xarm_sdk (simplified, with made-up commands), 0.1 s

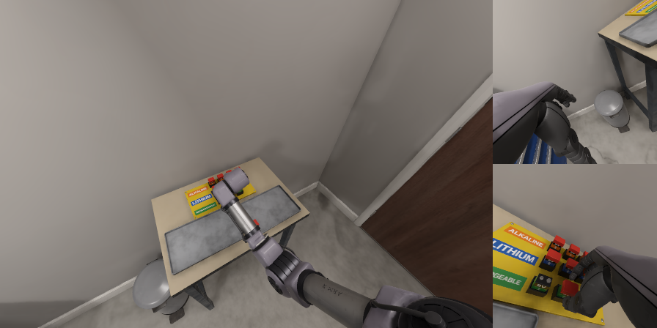R 639 -321 61, 1 -1 -100, 90 -44 1, 18, tips 15 23 125, 22 68 126, 5 45 68, -12 42 60, -27 39 55. L 414 301 58, 0 0 -100, -100 0 0, 96, tips 15 12 123, 26 -105 124, 5 -106 125, -16 -106 122, -40 -102 103. Base. Head -41 45. Camera 221 -54 722, 53 -47 -70, -66 -75 0
right.set_servo_cartesian([639.4, -321.1, 61.1, 179.2, 0.0, 63.8])
right.set_gripper_position(162)
right.move_thumb(15.4, 23.2, 124.8)
right.move_index(22.4, 68.3, 125.9)
right.move_middle(5.0, 44.7, 67.9)
right.move_ring(-11.6, 41.7, 59.9)
right.move_little(-27.3, 38.6, 55.2)
left.set_servo_cartesian([414.3, 301.4, 58.4, -180.0, 0.0, -90.0])
left.set_gripper_position(850)
left.move_thumb(15.0, 12.0, 123.1)
left.move_index(25.9, -105.4, 124.4)
left.move_middle(5.0, -106.2, 125.3)
left.move_ring(-16.1, -106.3, 121.7)
left.move_little(-39.7, -102.0, 103.2)
base.move(0.0, 0.0, 0.0)
head.move(-41.4, 44.8)

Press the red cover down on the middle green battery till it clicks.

right.set_servo_cartesian([639.5, -321.2, 61.4, 179.2, 0.0, 63.8])
right.set_gripper_position(158)
right.move_thumb(14.8, 23.6, 124.8)
right.move_index(22.7, 68.8, 125.9)
right.move_middle(5.0, 44.2, 72.9)
right.move_ring(-11.6, 40.7, 64.8)
right.move_little(-27.1, 38.0, 58.1)
base.move(-0.1, -0.1, 0.0)
